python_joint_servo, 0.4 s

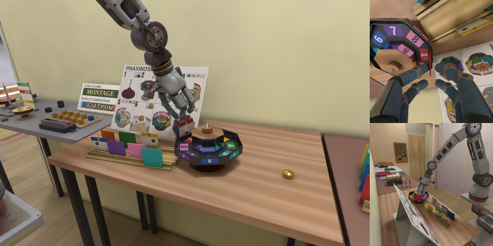R joints 22 21 118 5 18 -103, 795 -202 150, 37 -12 -92, 24 97 -3, 13, tips 19 -15 146, 18 15 147, -18 15 146, -18 -15 146. Torso joints 441. Base. Camera 228 -565 380, 79 49 -37, 51 -86 -5
arm.servo_j([0.378, 0.375, 2.057, 0.092, 0.313, -1.790])
arm.gripper.move(0.013)
arm.move_thumb(0.019, -0.015, 0.146)
arm.move_index(0.018, 0.015, 0.147)
arm.move_middle(-0.018, 0.015, 0.146)
arm.move_ring(-0.018, -0.015, 0.146)
torso.move(0.441)
base.move(0.000, 0.000, 0.000)

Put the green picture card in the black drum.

arm.servo_j([0.221, 0.316, 2.113, -0.319, 0.399, -1.855])
arm.gripper.move(0.014)
arm.move_middle(-0.018, 0.016, 0.146)
